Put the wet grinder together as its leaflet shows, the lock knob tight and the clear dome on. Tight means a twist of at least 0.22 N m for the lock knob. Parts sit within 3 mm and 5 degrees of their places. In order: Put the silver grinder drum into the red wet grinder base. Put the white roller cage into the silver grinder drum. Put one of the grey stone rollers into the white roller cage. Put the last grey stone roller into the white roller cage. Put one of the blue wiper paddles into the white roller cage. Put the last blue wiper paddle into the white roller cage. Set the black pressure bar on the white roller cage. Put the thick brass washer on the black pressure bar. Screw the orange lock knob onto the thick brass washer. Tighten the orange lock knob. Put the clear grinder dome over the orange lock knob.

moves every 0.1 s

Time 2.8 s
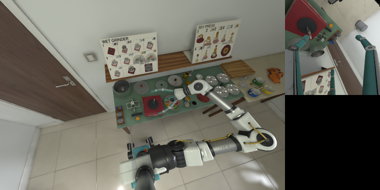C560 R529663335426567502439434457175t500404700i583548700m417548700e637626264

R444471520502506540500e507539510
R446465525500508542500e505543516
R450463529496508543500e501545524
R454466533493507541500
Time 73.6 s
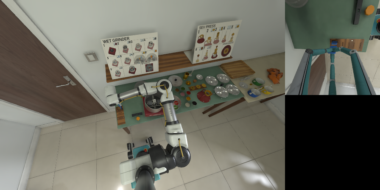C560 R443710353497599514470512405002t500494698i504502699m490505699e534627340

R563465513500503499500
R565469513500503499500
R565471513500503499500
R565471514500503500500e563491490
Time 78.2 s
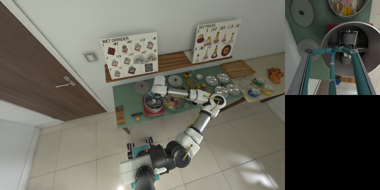C560 R527706371496599516461514409006t500492698i506503698m489506699e611634316

Rt500489502i510507502m495503501
Rt500495501i505503501
Rt500499500m499501500
Rt500501500
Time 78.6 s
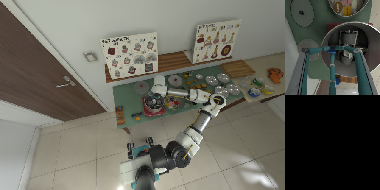C560 R527706371496599516461514409023t500482700i515509700m485509700e611634316

R499494499
R499485498
R498476498
R497471498
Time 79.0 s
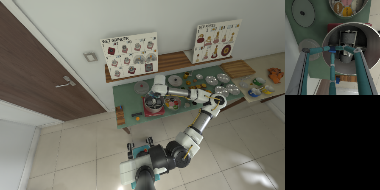C560 R527702370496599516461514409023t500482700i515509700m485509699e611633316

R489472497
R478474495e487484507
R463481492498499499500
R449489490497499499500
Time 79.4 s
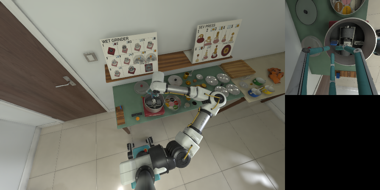C560 R521694370496599516461513409023t500482700i515509700m485509699e606628319

R438498488495498498500
R433505487494498498500e445489531
R432509487493498498500e442491529
R432512486493498499500e441494526
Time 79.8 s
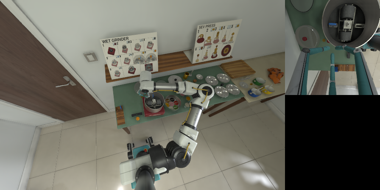C560 R501695366498600509464508407023t500482700i515509700m485509699e588623329

R433514487492498499500e439499524
R433515487493497499500e438502521
R434517486492497498500
R434518486493497498500
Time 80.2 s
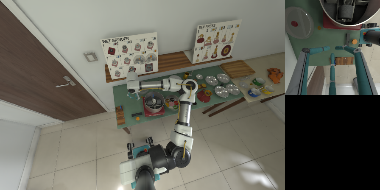C560 R479700361500600500467500406023t500482700i515509700m485509699e567623337

R434519486493498499500
R434520487493498499500e434514508
R436522487493498499500
R439526488494498499500
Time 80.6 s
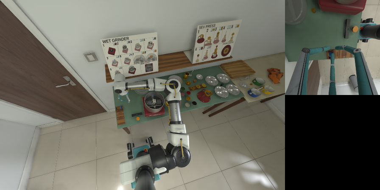C560 R457708357503600491469492405023t500482700i515509700m485509699e544628341

R447530489495498500500
R459533492
R473530495e473518499
R487524497e486513500
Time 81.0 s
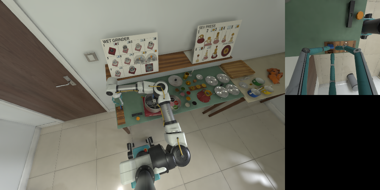C560 R443718354503599486470488405023t500482700i515509700m485509699e529636341

R495515498
hold
hold
R500500499
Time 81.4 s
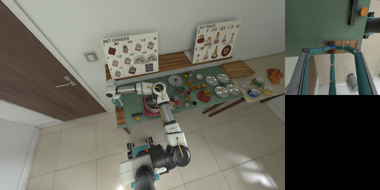C560 R442722354503599487470488405023t500482700i515509700m485509699e528637341

hold
hold
R500509499
R500519499500499499500
R500526498
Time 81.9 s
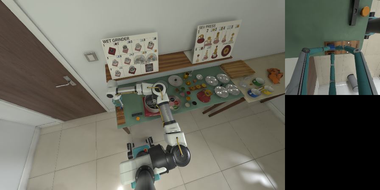C560 R442726354503599487471488405023t500482700i515509700m485509699e528639341

R499525499
R499520498500500500500
R500516499
R500509499
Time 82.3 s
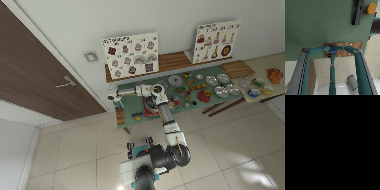C560 R442733354504599486471488405023t500482700i515509700m485509699e527643341

hold
hold
hold
Rt500504500i497498500m502499500
Rt500506500i496497500m504498500
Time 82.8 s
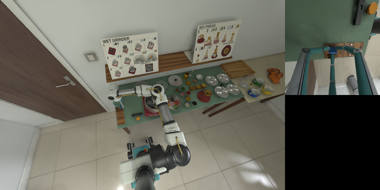C560 R442734354504599486471488405021t500484700i515508700m485509699e527644341

Rt500506500i496497500m504498500
Rt500506500i495498500m504498500
Rt500506500i495498500m504498500
Rt500506500i495498500m504497500
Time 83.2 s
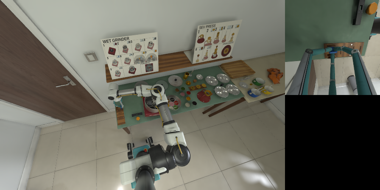C560 R442734354504599486471488405008t500492700i509505700m489507700e527644342

Rt500501500i495497500m500499500
Rt500500499i495497499m500500499
Rt500506498i496498498m506496498
Rt500511496i490495495m513493495
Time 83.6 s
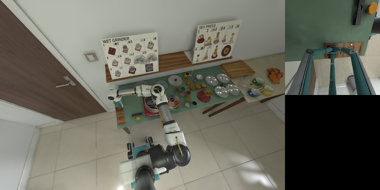C560 R442734354504599486471488405004t500494700i506503700m489507700e527644341

Rt500515494i484492492m519489492
Rt500515494i483490492m520488492
R500498499
R500492499m518488492e500493499
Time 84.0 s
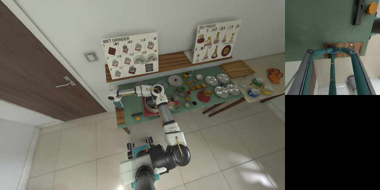C560 R442734354504599486471488405001t500496699i505503699m490506700e527644342

R500484499
R499478499
R500474498
R505470498
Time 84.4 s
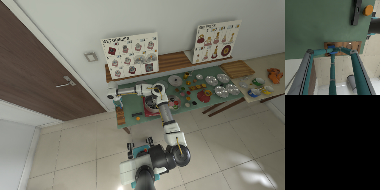C560 R442728354503599487471488405001t500496699i505503699m490506700e527640341

R514466496
R527461495500501500500e530479502
R541459494500502500500e544474501
R550459493
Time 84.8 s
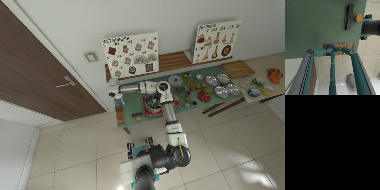C560 R450716353503599487470488405001t500496699i505503699m490506700e537633341

R556461491499503500500
R558464490
R559465491499503499500e558483492
R558464491500503499500e558482488
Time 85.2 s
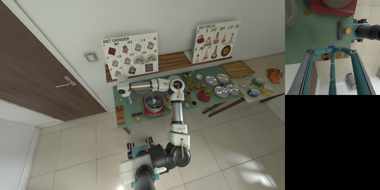C560 R468704351502599486468488406001t500496699i505503699m490506700e556627340

R557463491500503499500e555482485
R557463490500503499500e555486483
R557464490499503499500e554489481
R558465490e556492478
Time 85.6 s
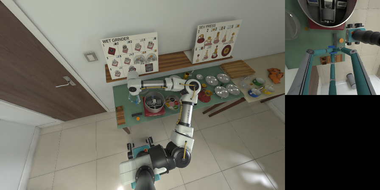C560 R488692347502599487464488407001t500496699i505503699m490506700e575620334

R560468490499502499500e555496476
R562475491499503499500e556499473
R564483492
R564492493500502499500t500513495m519487491
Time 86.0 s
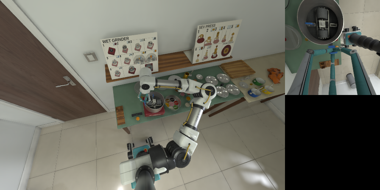C560 R508683345501599486461488409001t500496699i505503699m490506700e593619325

R562500493500502499500
R553504495
R542505496
R526503497
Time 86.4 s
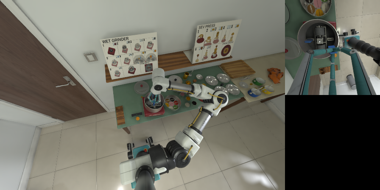C560 R526684343501599486460488409001t500496699i505503699m490506700e608625316

R514501497
hold
R501499499
hold
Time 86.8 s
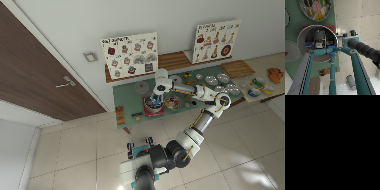C560 R530684343502599486460488409001t500496699i505503699m490506700e610627315

hold
R500508499500501501500e506505496
R500517499500502502500e508508495
R500525499499503503500
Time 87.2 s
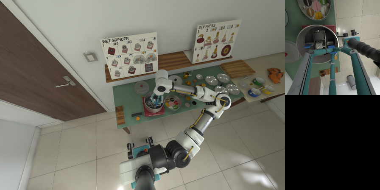C560 R531688343500599486459487410001t500496699i505503699m490506700e611627314

R501527499499503503500
R500526499
R500523499
R499519498
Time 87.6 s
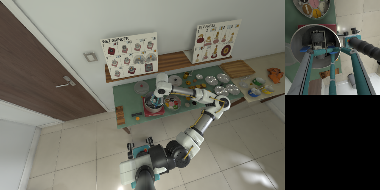C560 R531697343498599485457485411001t500496699i505503699m490506700e613632313

R499515498
R499512498
R499509499
R499509499
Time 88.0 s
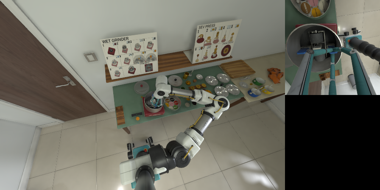C560 R531701343498599485457485411001t500496699i505503699m490506700e614634313

R499509499
R499510499
R499510498
R499509498
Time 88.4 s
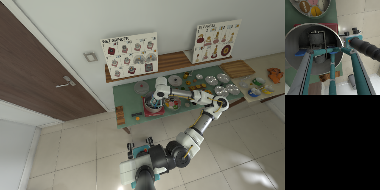C560 R531705343498599485457485411001t500496699i505503699m490506700e614635314

R499507499
R500504499
hold
hold
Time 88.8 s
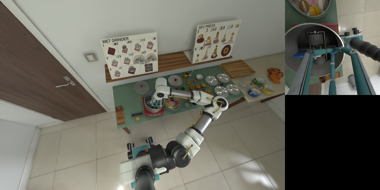C560 R531707343498599485457485411001t500496699i505503699m490506700e614636314

hold
Rt500510497i488493495m514490494
Rt500503499i496498498m505496498
Rt500499500i501500500m499500500
Ri501501500m499501500
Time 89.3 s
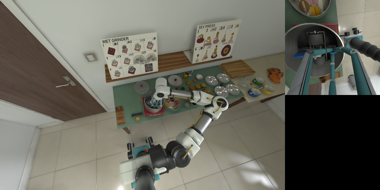C560 R531707343498599485457485411005t500494699i506503699m488507700e614636314

Rt500499500i501501500m499501500
Rt500498500i502501500m499501500
Rt500493500i505503500m496502500
Rt500490500i507504500m494503499
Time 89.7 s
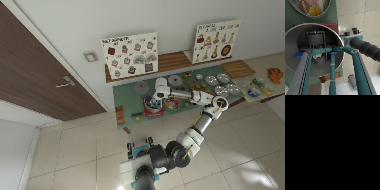C560 R531707343498599485457485411014t500489699i510506699m485509700e614636314

Rt500492500i506504500m496502499
Rm500499500
R499498499m502498500
R499491498e500494498
